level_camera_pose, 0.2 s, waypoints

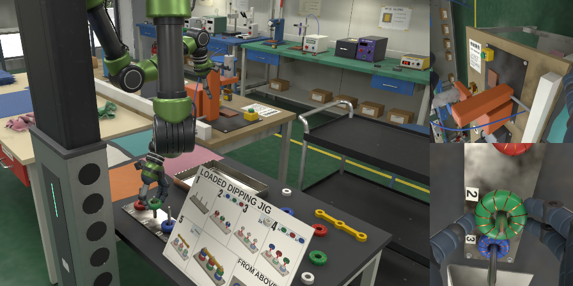R -196 738 1157, 0 100 0, 55 0 83, 47, tips 0 -34 145, 12 30 146, -12 30 147. L 23 456 1688, 55 67 51, -49 74 -46, 126, tips 0 75 145, 12 -74 147, -12 -74 147. Base. Camera 814, 1 41 91, 100 -2 0
R451684539500600500555500583047t500500500i500500500m500500500 L506614672555567551451574454126t500500500i500500500m500500500 B500500500

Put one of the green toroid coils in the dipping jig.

R451686539500600500555500583032t500514497i500488497m500489497 L506614672555567551451575454126
